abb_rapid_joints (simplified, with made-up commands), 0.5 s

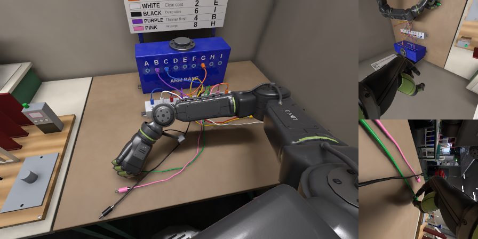R joints 67 39 -87 110 112 -44 -114, 369 31 21, 36 62 -70, -86 51 0, 0, tips 15 35 124, 16 57 125, 7 44 64, -10 41 57, -22 41 52. L joints 133 11 -121 23 -33 89 52, 635 166 482, 81 2 -59, 38 75 54, 14, tips 15 -26 124, 15 -68 126, 6 -43 74, -10 -40 66, -21 -39 60. Torso joints 388. Base. Head -26 49. Camera 94 -34 504, 59 -29 -75, -44 -90 0
T_ROB_R: MoveAbsJ [67.3,38.9,-86.6,110.1,112.4,-43.7,-114.3], v10, fine, tool0;
T_ROB_R: g_MoveTo 0.4;
T_ROB_R: Set_thumb [15.0,35.3,123.8];
T_ROB_R: Set_index [15.9,57.1,125.3];
T_ROB_R: Set_middle [6.6,44.3,64.5];
T_ROB_R: Set_ring [-9.5,40.9,57.4];
T_ROB_R: Set_little [-21.5,41.2,51.9];
T_ROB_L: MoveAbsJ [133.1,10.6,-121.2,22.8,-32.6,89.4,52.5], v10, fine, tool0;
T_ROB_L: g_MoveTo 14.3;
T_ROB_L: Set_thumb [15.1,-26.1,124.2];
T_ROB_L: Set_index [15.2,-67.6,125.5];
T_ROB_L: Set_middle [6.2,-43.2,74.0];
T_ROB_L: Set_ring [-9.5,-40.0,65.8];
T_ROB_L: Set_little [-21.4,-38.8,59.8];
Set_torso [388.4];
Set_base [0.0,0.0,0.0];
Set_head [-25.9,48.8];

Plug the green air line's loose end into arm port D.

T_ROB_R: MoveAbsJ [69.7,39.3,-84.8,111.3,113.4,-45.6,-111.8], v60, fine, tool0;
T_ROB_R: g_MoveTo 0.0;
T_ROB_R: Set_thumb [17.0,47.3,119.8];
T_ROB_R: Set_index [18.2,44.2,120.4];
T_ROB_R: Set_middle [6.6,45.3,61.9];
T_ROB_R: Set_ring [-10.1,43.4,55.3];
T_ROB_R: Set_little [-21.4,42.1,50.2];
T_ROB_L: MoveAbsJ [133.2,10.6,-121.2,22.9,-32.6,89.4,52.5], v10, fine, tool0;
T_ROB_L: g_MoveTo 14.0;
T_ROB_L: Set_thumb [15.9,-25.4,124.4];
T_ROB_L: Set_index [15.1,-67.9,125.3];
T_ROB_L: Set_middle [6.3,-43.2,74.1];
T_ROB_L: Set_ring [-9.6,-40.0,65.7];
T_ROB_L: Set_little [-21.4,-38.8,59.6];
Set_base [-0.1,0.0,0.0];
Set_head [-25.8,48.8];
